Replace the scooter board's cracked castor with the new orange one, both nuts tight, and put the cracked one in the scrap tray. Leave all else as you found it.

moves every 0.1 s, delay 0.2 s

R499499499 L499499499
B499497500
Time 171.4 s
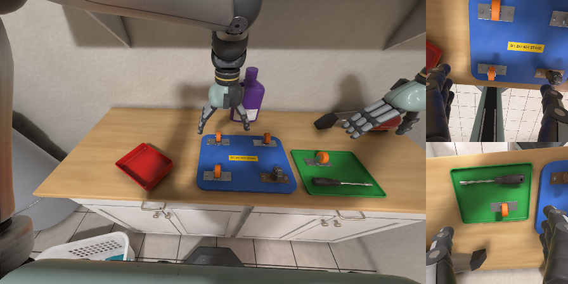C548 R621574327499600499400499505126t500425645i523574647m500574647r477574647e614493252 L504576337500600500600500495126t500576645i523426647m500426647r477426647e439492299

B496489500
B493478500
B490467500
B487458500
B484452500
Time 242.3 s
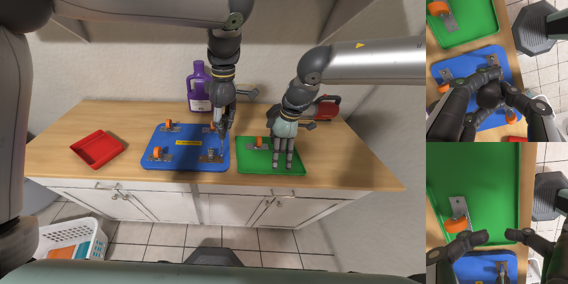C548 R556606339500600500494500400020t500480629i523600632m500518631r477601631e605510287 L503576340503600495460496408024t500510644i523496647m500469646r477509640e438496303

L498496499500514500500
L497497501500530500500e511492492
L496498502500543500500
L496498502500551500500
L497499503500554500500
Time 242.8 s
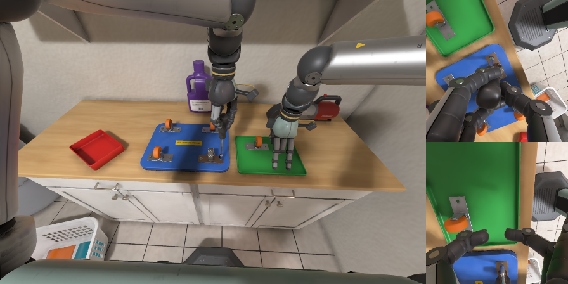C548 R556606339500600500494500400020t500480629i523600632m500518631r477601631e605510287 L503575340501600494439496421024t500510644i523496647m500469646r477509641e440493299

L498500503500554500500
L499500503500554500500
L499499503501554500500
L500499503501554499500e513490485
L501499503500555500500
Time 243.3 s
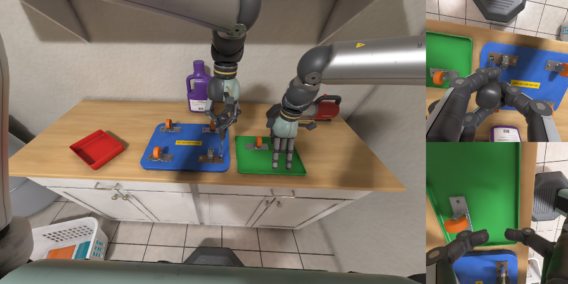C548 R556606339500600500494500400020t500480629i523600632m500518631r477601631e605510287 L502575342495600495400495509024t500510644i523496647m500469646r477509641e448487293

L502498502500555500500e507497495
L503499501500555500500e501501502
L503500501500554499500e499501502
L503499500500555500500e498500501
L504498499500554500500e497500501
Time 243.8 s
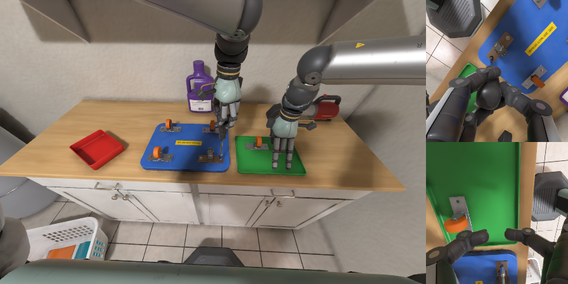C548 R556606339500600500494500400020t500480629i523600632m500518631r477601631e605510287 L503575345494600502455496589024t500510644i523496647m500469646r477509641e451484288

L504499497500554500500e496500500
L503499496500555500500e494500501
L502499496500554500500e494499500
L502499495500554500500e494499500
L501499495500555500500e492501502
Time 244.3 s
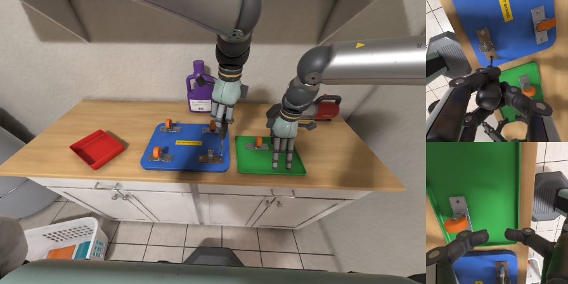C548 R556606339500600500494500400020t500480629i523600632m500518631r477601631e605510287 L506575344498600506554496584024t500510644i523496647m500469646r477509641e449483287

L500498495500555499500e492500502
L499499494500555499500e493500501
L498499494500554500500e494501502
L497499494500554500500m500524493r500498502e496502503
L497499495500556500500e497501503
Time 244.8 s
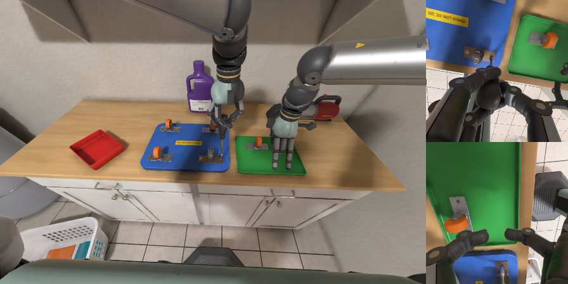C548 R556606339500600500494500400020t500480629i523600632m500518631r477601631e605510287 L507575342505600504600495497024t500510644i523496647m500469646r477509641e445482287

L496499495500553500500e499501501
L496499496500535500500e500501501
L497498498500514500500e500501502
hold
L499499499
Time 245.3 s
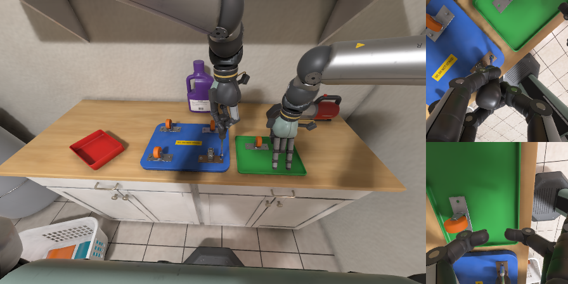C548 R556606339500600500494500400020t500480629i523600632m500518631r477601631e605510287 L506575340506600499559496419024t500510644i523496647m500469646r477509642e443482287

hold
hold
L499500500500500501500
Lr500499500
L499500500
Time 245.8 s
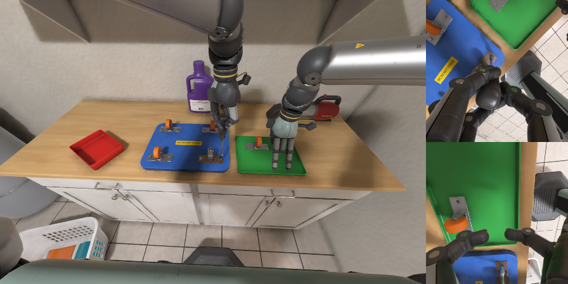C548 R556606339500600500494500400020t500480629i523600632m500518631r477601631e605511287 L506575340506600499557496418024t500510644i523496647m500469646r477509642e443482287

L498500499
hold
L499502498
L499504499500499500500
L500504500500491500500
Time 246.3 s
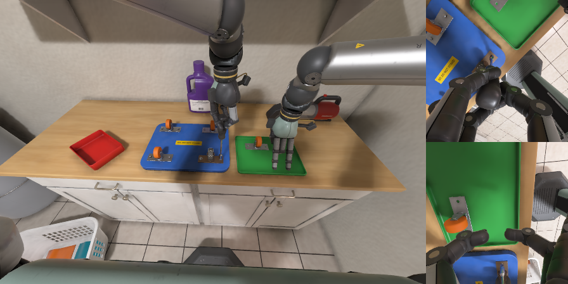C548 R556606339500600500494500400020t500480629i523600632m500518631r477601631e605511287 L506576340505600499557496418024t500510644i523496647m500469646r477509641e444483288

L500502500500480500500
L501499501500465500500
L501499502500451500500
L501499503501444500500
L500499503501443500500
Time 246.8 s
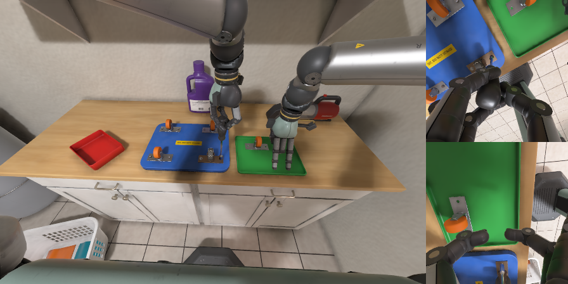C548 R556606339500600500494500400020t500480629i523600632m500518631r477601631e605511287 L506577341505600500584496446024t500510644i523496647m500469646r477509641e443485290

L499499504500443500500
L498499504500443500500
L497499503500444500500
L496499502500443500500e505510509
L495499502500443500500e506508506
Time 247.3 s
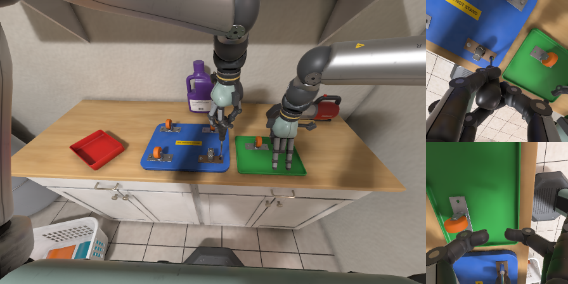C548 R556606339500600500494500400020t500480629i523600632m500518631r477601631e605510287 L506577344502600505588496547024t500510644i523496647m500469646r477509641e442490297

L495499501500443500500e508504503
L495499500500443500500e509500499
L494499499500443500500e509498497
L494499498500443500500e507500499
L494499498500443500500e505501501
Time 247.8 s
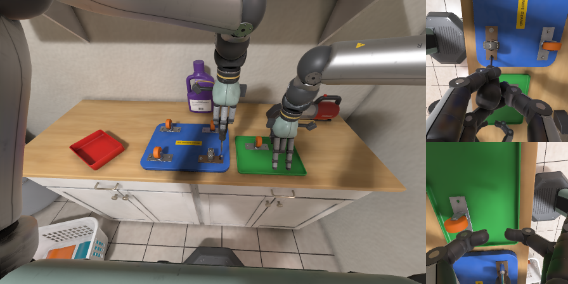C548 R556606339500600500494500400020t500480629i523600632m500518631r477601631e605510287 L504577345497600504501496600024t500510644i523496647m500469646r477509641e444493299

L494499497500443500500e504500500
L495499495500442500500e502499499
L496499494500443500500e500501501
L497499494500443500500e498502503
L498499494500443500500e496503503
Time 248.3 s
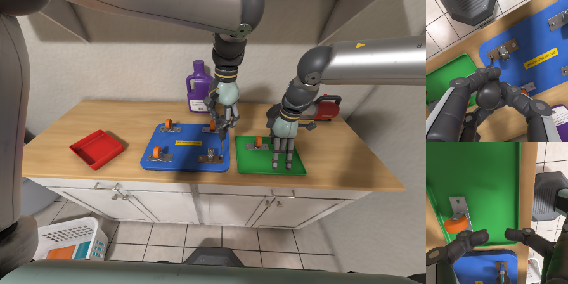C548 R556606339500600500494500400020t500480629i523600632m500518631r477601631e605510287 L502577344495600499413496549024t500510644i523496647m500469646r477509641e446492298

L498499494500444500500e494505505
L499499494500444500500e493506506
L501499495500445500500e493506506
L502499495500446500500e493506505
L502499495500446500500e493505504
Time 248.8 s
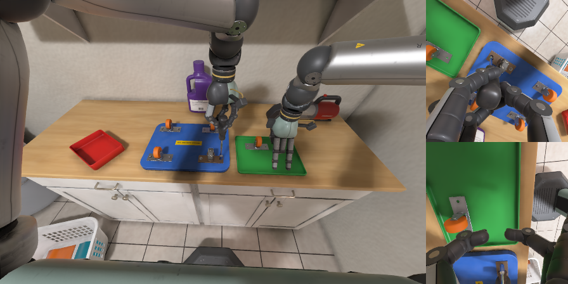C548 R556606339500600500494500400020t500480629i523600632m500518631r477601631e605510287 L502577341498600495415496448024t500510644i523496647m500469646r477509641e442494300

L501498496500464500500e496503503
L499496498500490500500
L499495499500504500500
L499494499
L498495499500512500500
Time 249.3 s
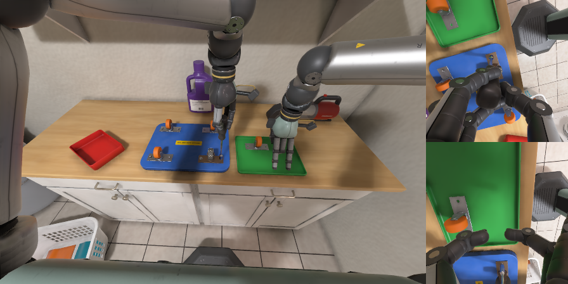C548 R556606339500600500494500400020t500480629i523600632m500518631r477601631e605510287 L503576340501600495459496409024t500510644i523496647m500469646r477509641e439495301

L497497500500527500500
L496499502500541500500e510491490
L496499502500549499500e511491490
L497499502500553500500
L497499503501554500500
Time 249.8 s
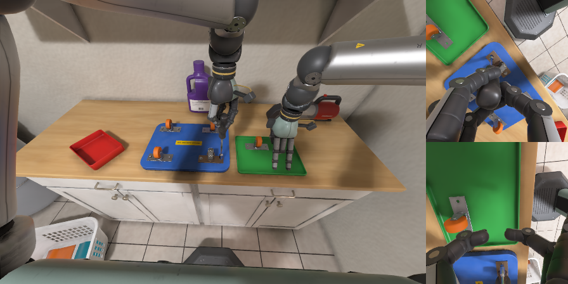C548 R556606339500600500494500400020t500480629i523600632m500518631r477601631e605510287 L502575341499600494422495438024t500510644i523496647m500469646r477509641e442492298

L498499504501555500500
L499499504500554500500
L500499503500555500500e514490486
L501499503500555500500
L502498502500555500500e507496493
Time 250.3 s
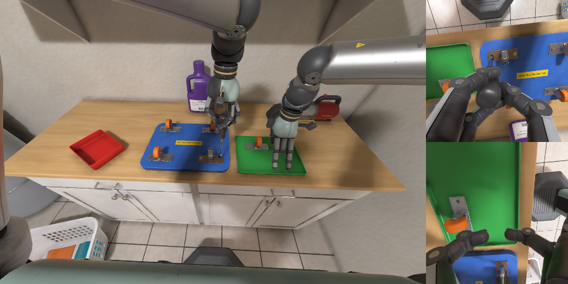C548 R556606339500600500494500400020t500480629i523600632m500518631r477601631e605510287 L502575344495600498406496534024t500510644i523496647m500469646r477509641e448487292

L503499501500554499500e502500499
L503499501500554499500e500500501
L503499500500554500500e500500500
L504499499501555500500e499500500
L504499498500554500500e497501502
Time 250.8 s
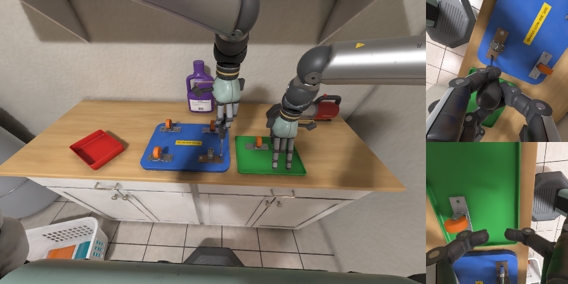C548 R556606339500600500494500400020t500480629i523600632m500518631r477601631e605511287 L504575345496600503480496598024t500510644i523496647m500469646r477509641e450484288

L503498497500556500500e495501503
L503499496500555500500
L502499495500554500500e495500500
L501499494500555500500e493501503
L500499494500554499500e493501503
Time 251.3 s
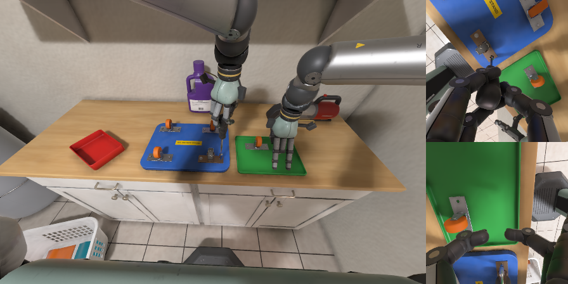C548 R556606339500600500494500400020t500480629i523600632m500518631r477601631e605510287 L506575344500600505574496567024t500510644i523496647m500469646r477509641e448483287

L499499495500555500500e495501502
L498498495500554500500e497500500
L498499494500555500500e497500501
L497499494500554500500e497501502
L496499494500554500500e499501502
